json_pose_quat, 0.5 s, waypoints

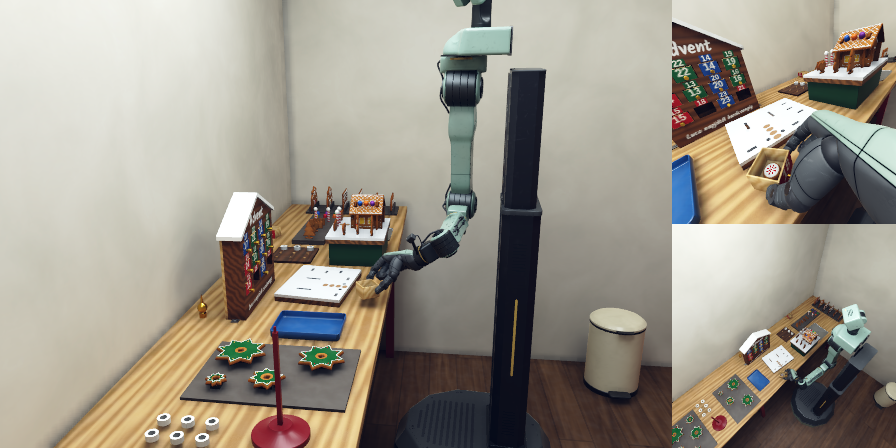R 323 272 913, 58 42 -70, 58 -81 -1, 33, tips 20 20 149, 20 92 150, 8 54 76, -13 51 67. Base. Camera 6 1972 1611, 24 -93 -28, -97 -24 -2
{"arm": {"position": [0.323, 0.272, 0.913], "rotation": [0.121, -0.878, -0.280, -0.369], "gripper": 0.033, "thumb": [0.020, 0.020, 0.149], "index": [0.020, 0.092, 0.150], "middle": [0.008, 0.054, 0.076], "ring": [-0.013, 0.051, 0.067]}, "base": [0.000, 0.000, 0.000]}

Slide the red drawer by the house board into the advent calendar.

{"arm": {"position": [0.513, 0.321, 0.945], "rotation": [0.062, -0.910, -0.140, -0.385], "gripper": 0.018, "thumb": [0.021, 0.040, 0.146], "index": [0.022, 0.072, 0.147]}}
